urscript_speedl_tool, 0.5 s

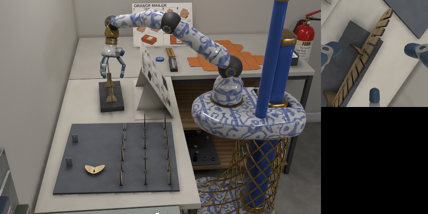R -247 848 1653, -8 93 -36, -97 -16 -20, 98, tips 0 -61 146, 48 28 147, -47 27 146. Base. Camera 1030, 0 53 85, 100 -1 0

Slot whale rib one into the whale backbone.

speedl(in_tool([0.210, -0.033, 0.095, 0.07, -0.21, 0.11]), a=5)
rq_move(149)
set_thumb([0.000, 0.026, 0.000])
set_index([-0.033, -0.018, -0.025])
set_middle([0.034, -0.021, -0.028])
set_base([0.000, 0.000, 0.000])
